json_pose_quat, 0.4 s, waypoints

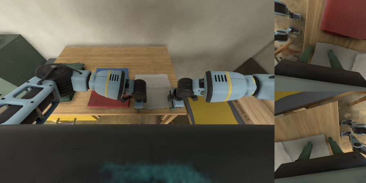R 416 -224 795, 7 0 -100, -100 -1 -7, 56. L 407 -7 794, 7 0 -100, 100 1 7, 56. Base. Head 0 57. Camera 156 0 1352, 54 0 -84, 0 -100 0
{"right": {"position": [0.416, -0.224, 0.795], "rotation": [0.024, -0.712, 0.702, -0.026], "gripper": 0.056}, "left": {"position": [0.407, -0.007, 0.794], "rotation": [0.022, 0.704, 0.709, 0.025], "gripper": 0.056}, "base": [0.000, 0.000, 0.000], "head": [0.001, 1.001]}

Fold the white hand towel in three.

{"right": {"position": [0.416, -0.224, 0.792], "rotation": [0.024, -0.709, 0.704, -0.025], "gripper": 0.049}, "left": {"position": [0.407, -0.007, 0.792], "gripper": 0.049}, "base": [0.001, 0.000, 0.000]}
